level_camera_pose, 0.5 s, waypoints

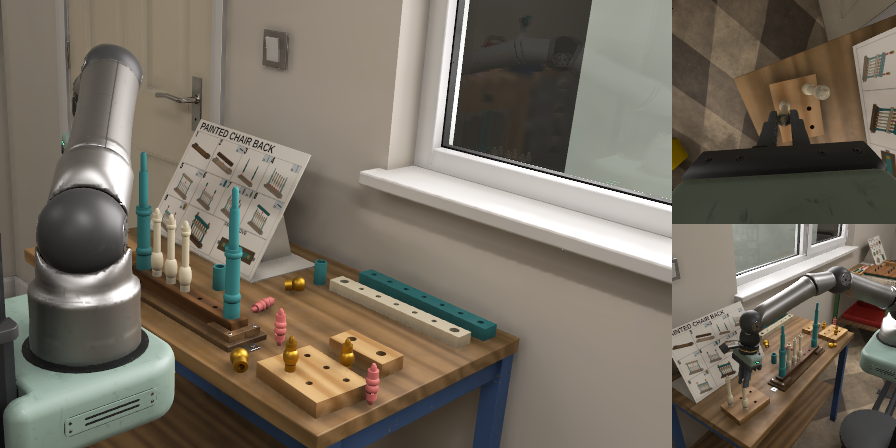R -508 501 1706, -10 98 18, 87 0 50, 17. Base. Camera 657, 2 31 95, 100 -7 0
R373625677490598518587500550017 B500500500

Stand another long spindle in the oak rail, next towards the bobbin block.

R374616674490598518587500549000
